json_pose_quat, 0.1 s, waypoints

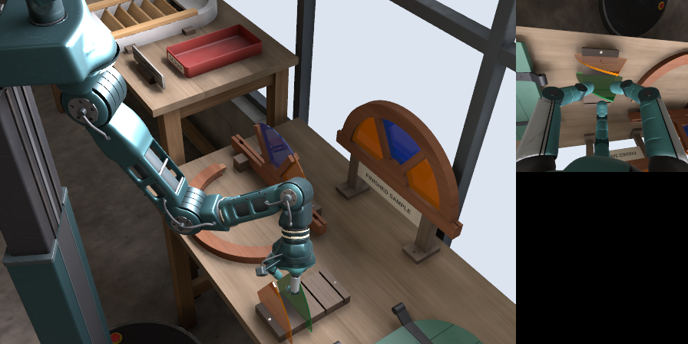R 463 -158 188, -6 15 -99, -3 99 15, 31, tips 0 -24 152, 20 12 152, -20 12 152. Base. Camera 315 -1033 1329, 7 74 -67, 100 -9 -1
{"arm": {"position": [0.463, -0.158, 0.188], "rotation": [0.030, 0.018, -0.997, -0.074], "gripper": 0.031, "thumb": [0.000, -0.024, 0.152], "index": [0.020, 0.012, 0.152], "middle": [-0.020, 0.012, 0.152]}, "base": [0.000, 0.000, 0.000]}

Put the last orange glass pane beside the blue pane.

{"arm": {"position": [0.446, -0.178, 0.154], "rotation": [0.032, -0.005, -0.998, -0.062], "gripper": 0.030, "thumb": [0.000, -0.023, 0.152], "index": [0.021, 0.012, 0.152]}}
